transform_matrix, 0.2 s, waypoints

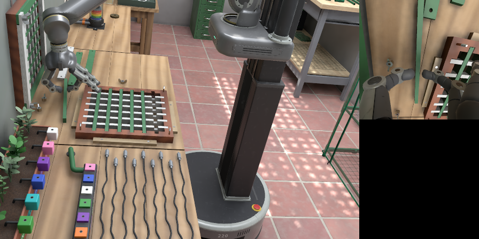R 721 117 826, -9 -1 -100, -99 -12 9, 16, tips 0 -22 157, 30 124 157, 0 17 160, -30 124 157. Base. Camera 512 1468 1600, -16 -83 -54, -99 10 13
matrix: 0.122 -0.989 -0.089 0.721 -0.993 -0.121 -0.013 0.117 0.002 0.090 -0.996 0.826; gripper: 0.016; thumb: 0.000 -0.022 0.157; index: 0.030 0.124 0.157; middle: 0.000 0.017 0.160; ring: -0.030 0.124 0.157
base: 0.000 0.000 0.000

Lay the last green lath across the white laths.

matrix: 0.123 -0.989 -0.086 0.721 -0.992 -0.122 -0.016 0.117 0.006 0.087 -0.996 0.823; gripper: 0.013; thumb: 0.000 -0.020 0.158; index: 0.030 0.123 0.158; middle: 0.000 0.014 0.159; ring: -0.030 0.123 0.158
